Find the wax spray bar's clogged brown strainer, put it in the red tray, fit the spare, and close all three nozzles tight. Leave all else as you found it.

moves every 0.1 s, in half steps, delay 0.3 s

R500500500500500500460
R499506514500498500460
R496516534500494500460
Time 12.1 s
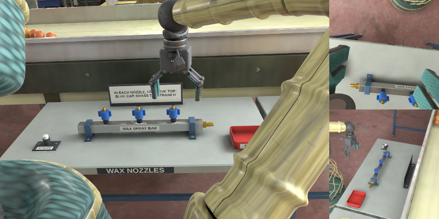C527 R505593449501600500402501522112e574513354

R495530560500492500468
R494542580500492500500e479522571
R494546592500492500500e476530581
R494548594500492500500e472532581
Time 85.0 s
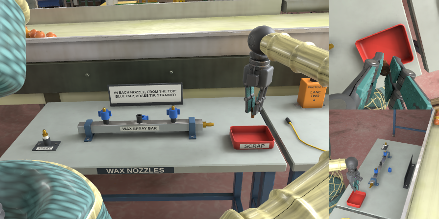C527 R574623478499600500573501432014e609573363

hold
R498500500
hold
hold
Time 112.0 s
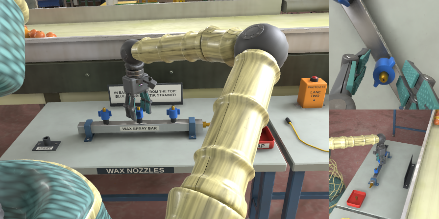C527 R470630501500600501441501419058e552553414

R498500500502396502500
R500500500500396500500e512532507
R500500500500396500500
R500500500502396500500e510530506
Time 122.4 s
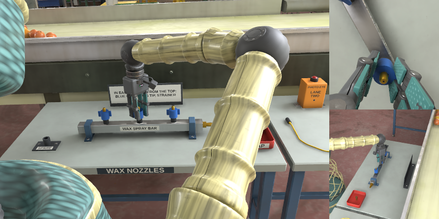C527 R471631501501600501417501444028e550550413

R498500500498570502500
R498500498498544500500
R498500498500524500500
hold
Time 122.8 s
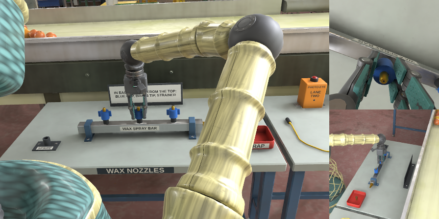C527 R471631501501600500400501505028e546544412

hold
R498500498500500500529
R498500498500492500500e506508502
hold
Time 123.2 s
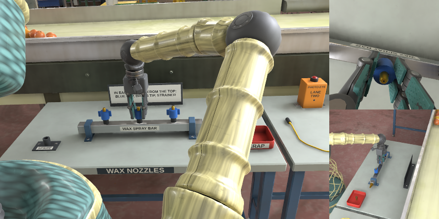C527 R471631501501600500401501512028e545543412

hold
hold
R500500500500500500500
hold
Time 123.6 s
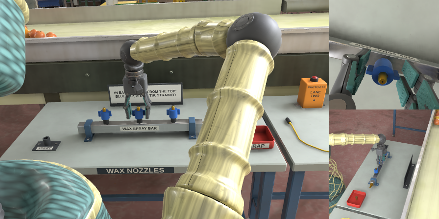C527 R470631500501600500400501508058e546544412

hold
R498472500
R494448502
R470438501500498500500e478478497
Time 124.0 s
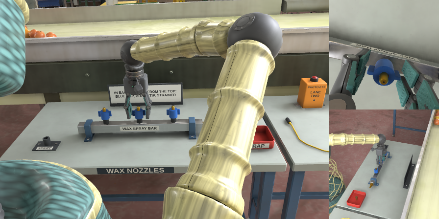C527 R471631501501600500400501508058e546544412

R440446501e460484508
R412466504500496500500e439488519
R394486501e425496527
R394508501500496500500e423506531
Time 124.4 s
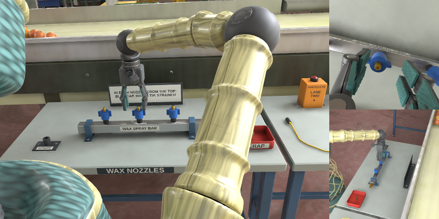C527 R464620501501600500400501508058e541540412

R406524504500496500500e431514531
R438542501e457518524
R470556501e481522519
R492552500e497522514
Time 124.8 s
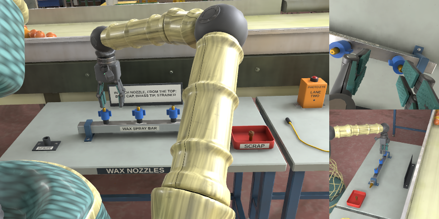C527 R442620502501600500400501505058e525540418

R500538500
R500520498
hold
hold
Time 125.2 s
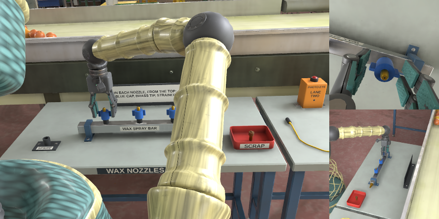C527 R438631502501600500400501504058e522545421

R500498500
hold
R498498502500498500500
R498498502500498500460
R498500502500500500460
R500500500500500500460
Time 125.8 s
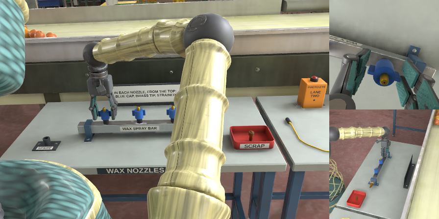C527 R438631502501600500400501504058e522545422

R500500500500500500463
hold
hold
R500500500500506500500
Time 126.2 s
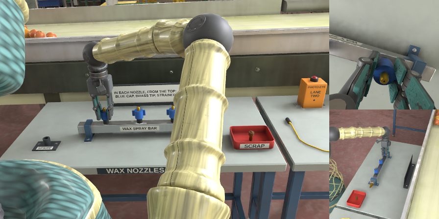C527 R438631502501600500400501504028e522545422

R500500500500540500500
R500500500500574500500e480474489
R498500500500568500500
R498500500500544500500
R498500500500524500500
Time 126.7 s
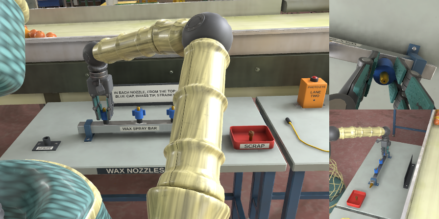C527 R438631502501600500403501523028e520542420

hold
R500500500
hold
R500500500500502500530
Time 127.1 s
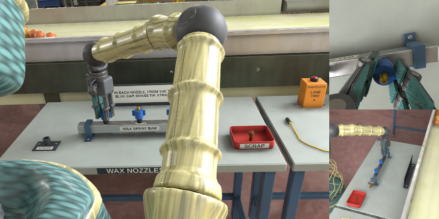C527 R438631502501600500413501549028e518540419

R500500500500498500500e506506502
R500500500500492500500
hold
hold
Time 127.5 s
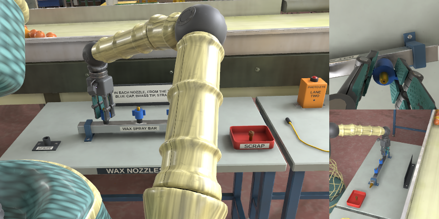C527 R438631502501600500412501548054e518540420

hold
R498480500
R500458500
R500432498e503476484
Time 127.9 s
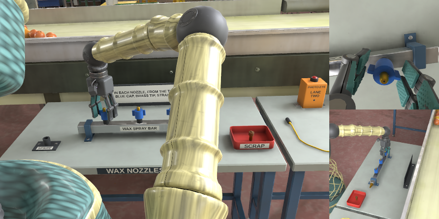C527 R438631502501600500411501546058e518541420

R500418500e501474482
R500416500e497472482
R498420500e495474484
R498438500e495480488
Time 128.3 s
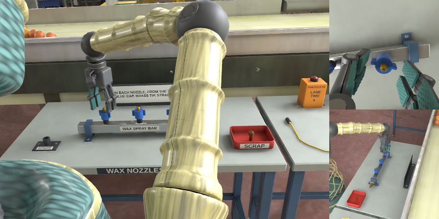C527 R438618502501600500411501546058e518536417

R500462500e496488492
R500482500
R500492500
hold
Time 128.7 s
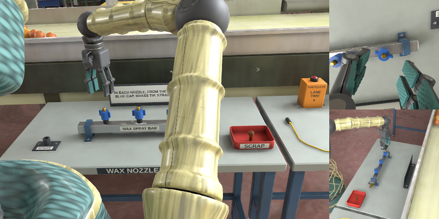C527 R438605502501600500411501546058e518531414

hold
hold
hold
hold
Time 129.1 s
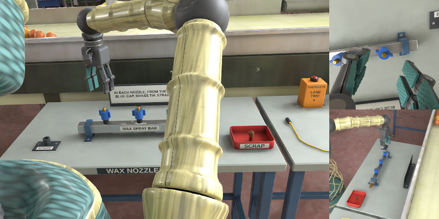C527 R438604502501600500411501546058e517531414

hold
hold
hold
hold
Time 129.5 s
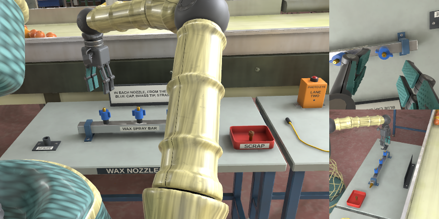C527 R438604502501600500411501546058e517531414

hold
hold
hold
hold
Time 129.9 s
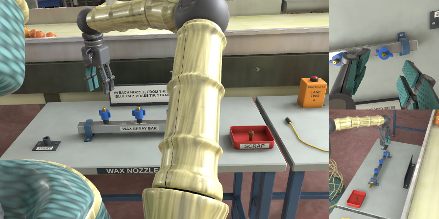C527 R438604502501600500411501546058e517531414

done
